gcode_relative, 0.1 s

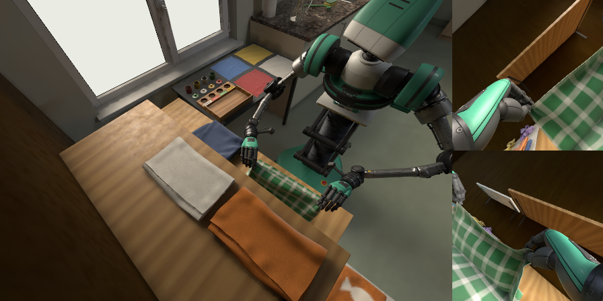R 631 -146 131, 63 49 -60, 48 36 80, 0, tips 17 52 123, 22 63 126, 3 45 125, -13 47 121, -28 49 109. L 595 175 137, 87 -6 -49, -47 21 -86, 0, tips 13 -49 122, 22 -52 126, 2 -51 128, -12 -47 122, -28 -49 109. Base. Camera 1042 139 949, -39 -43 -81, -69 72 -6

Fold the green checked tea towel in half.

T1 G91 G1 X-3.9 Y-0.3 Z-4.9 A-0.2 B0.4 C0.0 S0.0
T2 G91 G1 X-4.3 Y-0.5 Z-4.1 A0.1 B0.2 C0.0 S0.0
